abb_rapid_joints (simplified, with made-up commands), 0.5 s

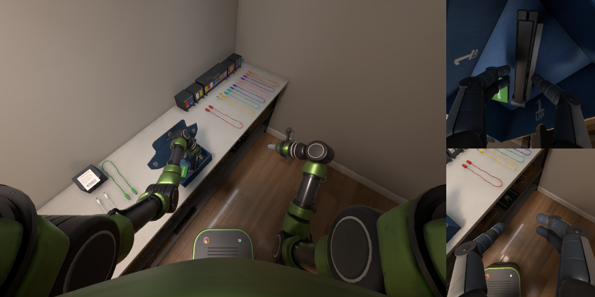R joints 21 -4 126 51 -97 68, 530 -265 1094, 68 -1 -74, 4 -100 5, 51, tips 0 -34 146, 12 33 147, -12 33 146. L joints 0 21 62 29 -90 86, 569 190 842, -7 18 -98, -8 -98 -18, 35, tips 0 27 146, 12 -25 147, -12 -25 147. Torso joints 747. Base. Head 0 58. Camera 103 -1 1739, 53 0 -85, 0 -100 0
T_ROB_R: MoveAbsJ [20.7,-4.3,126.5,50.7,-96.6,68.3], v10, fine, tool0;
T_ROB_R: g_MoveTo 50.8;
T_ROB_R: Set_thumb [0.0,-34.5,145.7];
T_ROB_R: Set_index [11.5,33.5,146.5];
T_ROB_R: Set_middle [-11.5,33.3,146.5];
T_ROB_L: MoveAbsJ [-0.2,21.4,61.7,29.4,-89.6,85.6], v10, fine, tool0;
T_ROB_L: g_MoveTo 35.2;
T_ROB_L: Set_thumb [0.0,26.9,145.7];
T_ROB_L: Set_index [11.5,-25.3,146.8];
T_ROB_L: Set_middle [-11.5,-25.5,146.9];
Set_torso [747.4];
Set_base [0.0,0.0,0.0];
Set_head [0.0,58.0];

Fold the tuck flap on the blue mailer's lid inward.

T_ROB_R: MoveAbsJ [5.9,-6.0,128.2,35.3,-92.8,57.1], v150, fine, tool0;
T_ROB_R: g_MoveTo 54.9;
T_ROB_R: Set_thumb [0.0,-37.1,145.6];
T_ROB_R: Set_index [11.5,36.0,146.5];
T_ROB_R: Set_middle [-11.5,35.9,146.4];
T_ROB_L: MoveAbsJ [-2.9,11.5,90.5,23.0,-95.8,89.7], v300, fine, tool0;
T_ROB_L: g_MoveTo 40.6;
T_ROB_L: Set_thumb [0.0,30.1,145.8];
T_ROB_L: Set_index [11.5,-28.8,146.9];
T_ROB_L: Set_middle [-11.5,-28.9,146.9];
Set_base [-0.1,0.0,0.0];
Set_head [0.1,57.9];
